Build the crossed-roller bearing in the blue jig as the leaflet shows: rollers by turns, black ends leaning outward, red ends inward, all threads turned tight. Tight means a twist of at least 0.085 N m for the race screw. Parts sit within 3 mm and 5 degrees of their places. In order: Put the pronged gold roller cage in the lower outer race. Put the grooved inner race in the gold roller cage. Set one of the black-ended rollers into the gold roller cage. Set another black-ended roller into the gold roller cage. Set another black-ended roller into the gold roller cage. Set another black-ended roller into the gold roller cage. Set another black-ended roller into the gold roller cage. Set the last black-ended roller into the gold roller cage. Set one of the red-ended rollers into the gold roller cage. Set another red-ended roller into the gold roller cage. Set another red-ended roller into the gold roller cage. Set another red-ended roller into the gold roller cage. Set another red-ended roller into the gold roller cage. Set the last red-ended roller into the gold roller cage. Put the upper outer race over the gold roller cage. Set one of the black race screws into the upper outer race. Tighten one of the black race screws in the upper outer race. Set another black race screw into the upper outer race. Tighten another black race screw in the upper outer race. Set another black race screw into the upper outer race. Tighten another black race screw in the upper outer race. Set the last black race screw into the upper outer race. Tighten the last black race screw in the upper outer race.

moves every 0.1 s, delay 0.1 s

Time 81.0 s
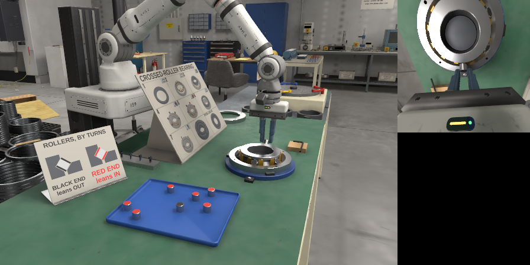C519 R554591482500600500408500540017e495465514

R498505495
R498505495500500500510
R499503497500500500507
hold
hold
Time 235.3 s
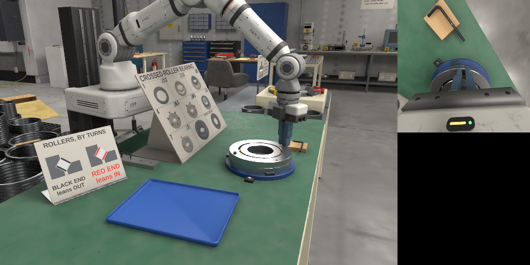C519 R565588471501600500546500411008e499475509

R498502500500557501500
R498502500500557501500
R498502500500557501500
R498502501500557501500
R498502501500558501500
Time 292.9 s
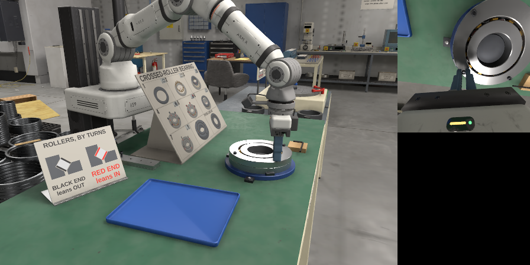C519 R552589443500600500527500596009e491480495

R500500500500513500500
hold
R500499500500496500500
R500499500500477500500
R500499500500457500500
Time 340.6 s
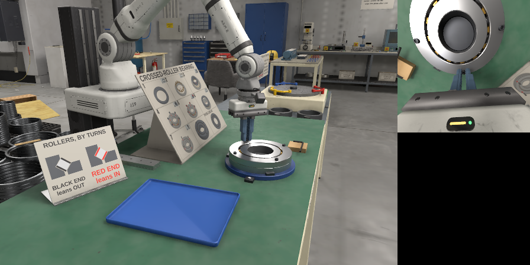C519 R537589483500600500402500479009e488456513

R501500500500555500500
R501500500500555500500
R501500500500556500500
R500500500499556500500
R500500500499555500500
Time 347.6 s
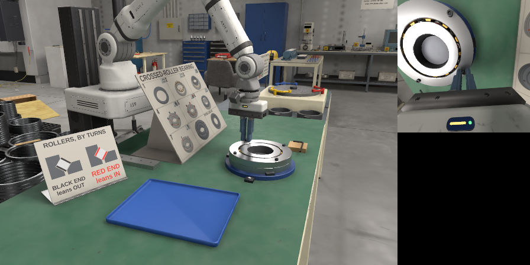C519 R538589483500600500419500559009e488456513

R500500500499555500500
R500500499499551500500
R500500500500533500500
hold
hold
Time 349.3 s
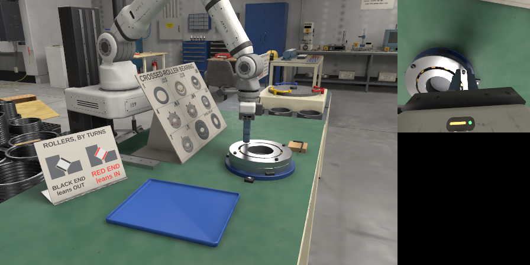C519 R538589482500600500520500598018e488456513

hold
R500495500
R500486500
R498474502
R493463505
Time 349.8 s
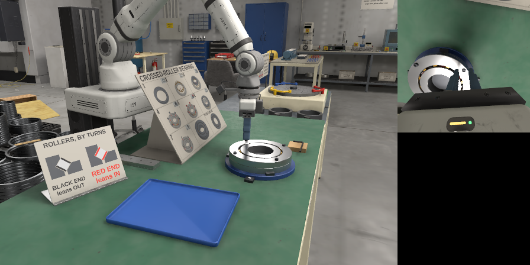C519 R538585482500600500520500598022e487455513

R489456507500500500538
R487455508
R488462507
R491472506
R495484503
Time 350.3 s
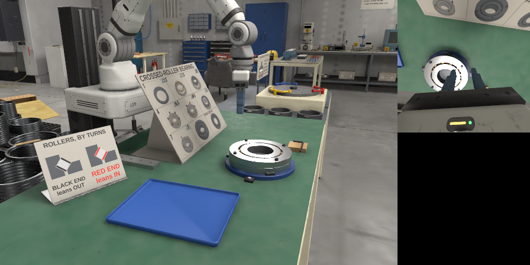C519 R532564486501600500520500598040e475441521

R498494501
R499499500
hold
hold
hold
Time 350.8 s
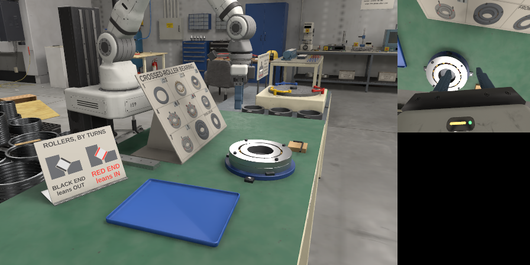C519 R531562486500600500520500598060e473438522

hold
hold
hold
hold
hold
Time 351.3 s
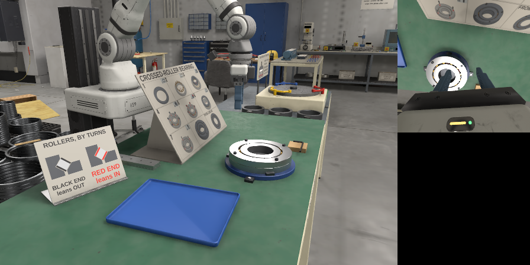C519 R531562486500600500520500598060e473438522

done
